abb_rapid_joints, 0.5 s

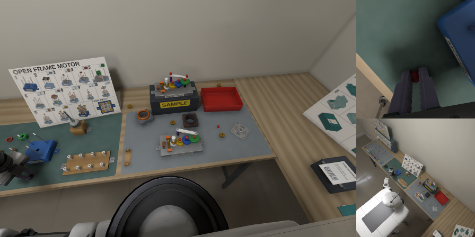R joints -92 86 104 57 85 75 -35, 534 585 14, 1 -1 -100, 93 -36 1, 12. Torso joints 679. Base. Head -9 52. Camera 244 -11 663, 61 -9 -79, -15 -99 0
MoveAbsJ [-91.8,85.6,104.2,57.3,85.3,75.3,-34.5], vmax, fine, tool0;
g_MoveTo 11.6;
Set_torso [679.1];
Set_base [0.0,0.0,0.0];
Set_head [-8.6,52.1];

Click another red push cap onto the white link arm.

MoveAbsJ [-96.7,92.4,102.2,72.6,83.5,78.7,-44.8], vmax, fine, tool0;
g_MoveTo 0.0;
Set_base [-0.1,0.0,0.0];
